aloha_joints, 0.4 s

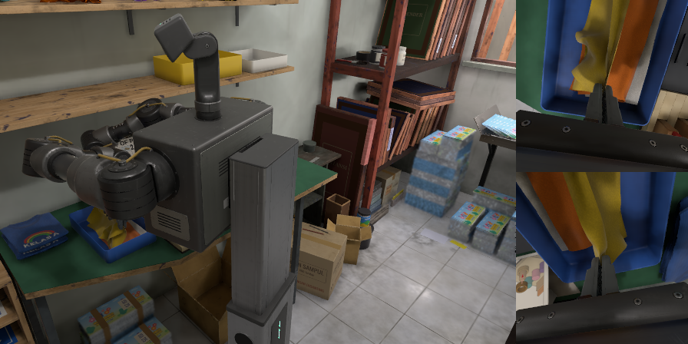R joints 85 -3 -118 51 -61 -1 -15, 670 -89 95, 24 -7 -97, 29 96 0, 3. L joints 85 -5 -113 92 -65 -20 -10, 481 -32 94, 24 -7 -97, -29 -96 -1, 3. Torso joints 821. Base. Camera -481 721 895, 42 -78 -46, -88 -48 2
[1.491, -0.084, -1.973, 1.612, -1.140, -0.344, -0.177, 0.03, 1.489, -0.045, -2.064, 0.886, -1.065, -0.010, -0.263, 0.03, 0.821, 0.000, 0.000, 0.000]

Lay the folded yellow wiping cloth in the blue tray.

[1.483, -0.093, -1.973, 1.597, -1.136, -0.340, -0.185, 0.00, 1.485, -0.032, -2.065, 0.897, -1.057, -0.018, -0.266, 0.00, 0.821, 0.000, 0.000, -0.001]
